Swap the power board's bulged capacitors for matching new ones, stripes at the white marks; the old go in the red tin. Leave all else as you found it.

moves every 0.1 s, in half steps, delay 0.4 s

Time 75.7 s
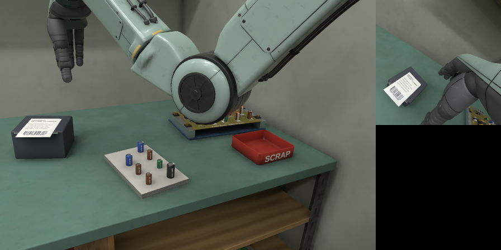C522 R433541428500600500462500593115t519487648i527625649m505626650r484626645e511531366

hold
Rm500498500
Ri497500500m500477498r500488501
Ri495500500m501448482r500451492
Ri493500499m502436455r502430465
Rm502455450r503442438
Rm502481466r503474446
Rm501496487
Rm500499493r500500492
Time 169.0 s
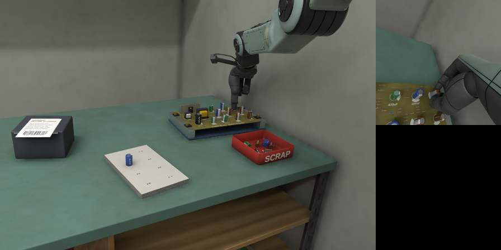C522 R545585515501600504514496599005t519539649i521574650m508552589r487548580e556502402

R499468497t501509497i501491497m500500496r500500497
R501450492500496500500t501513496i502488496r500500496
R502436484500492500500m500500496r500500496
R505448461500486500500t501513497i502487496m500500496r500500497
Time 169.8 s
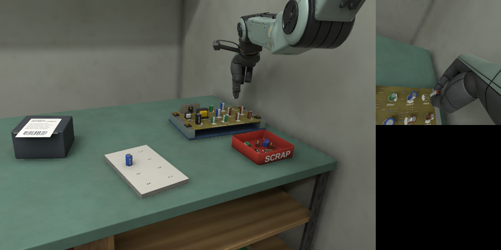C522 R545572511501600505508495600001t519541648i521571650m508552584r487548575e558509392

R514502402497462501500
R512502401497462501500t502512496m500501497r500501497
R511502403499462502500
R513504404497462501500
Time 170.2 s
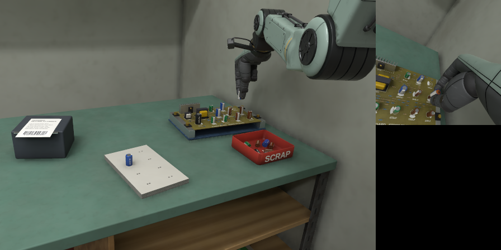C522 R547570492500600505484495599001t519541649i521571650m508553579r487549571e562519375

R513504404497464501500r499502499
R512512406497464501500
R512530412497466501500
R509544426497472501500
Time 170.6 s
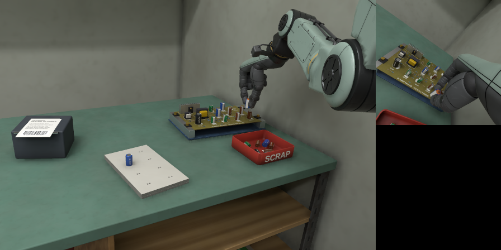C522 R550570471498600505457495590002t519541649i521571650m508554576r487550568e566524357

R505544450498480499500
R502536473498488499500
R503520488
hold
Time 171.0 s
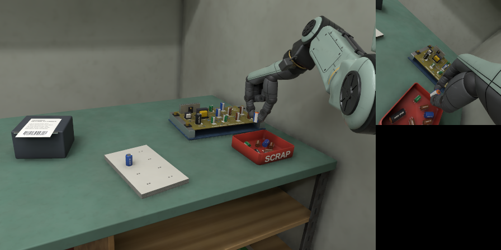C522 R552576452497600504436495577002t519541649i521571650m508554576r486552567e566526344

R500500500
hold
R500506500t501508498i501492498
R501526498t500502500i500498500
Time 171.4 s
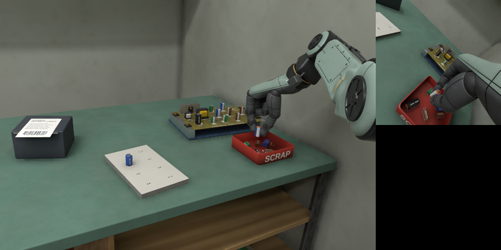C522 R552580448497600504432495573002t519541649i521571650m508554576r486552567e566527342

R503542497t500499500i500501500
R503540497
R501526498t500499499
R499512497t500499500i500501500
Rt500496500i499504500
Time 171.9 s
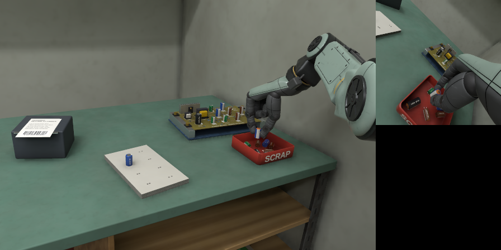C522 R553584448497600503432496573003t519540649i521572651m508554576r486552567e566527342

R500500500t500495500i499506499m500499505r500498504
R500494500t500497500i499504499r501497508
R500476500t501499500i500502500m500497506r501497508
R496454500500496500500m500500507r500499506
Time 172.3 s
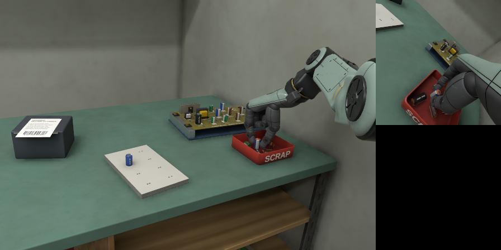C522 R553589447497600503432496573006t519538649i521573651m508554576r486552567e566527342

R481436494500486500500r500500504
R462434487500474500500m499502504r500500503
R444456479498460499500m499500503
R431482474497448501500m500500503r500500501
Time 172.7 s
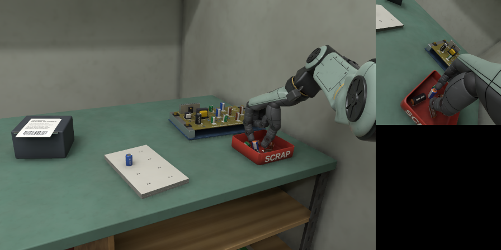C522 R553585447497600504432495573011t519535649i521578650m508551582r487549575e566527342

R424496474497444501500m500500502r500500501
R424500474497444501500
R424500474499444502500
R425500472499444502500
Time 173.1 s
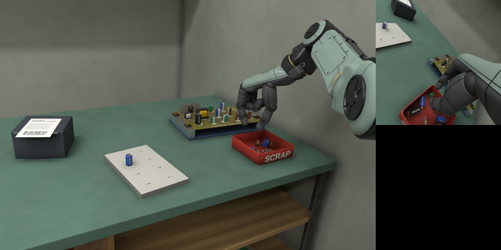C522 R543574444497600503416496555011t520535649i521578650m508552588r487549579e566526345

R423500471499444502500
R423500473499444502500
R423500473497444501500
R424500474497444501500
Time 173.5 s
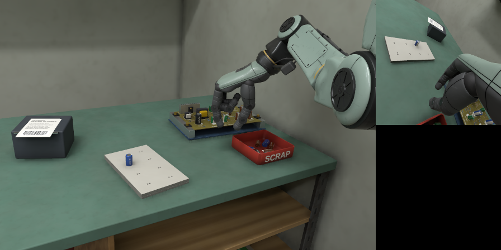C522 R526574438497600501401496515011t520535649i521578650m508552589r487549580e564525353

R424500474497446501500
R423500471499446502500
R423500471499444502500
R423500473497444501500
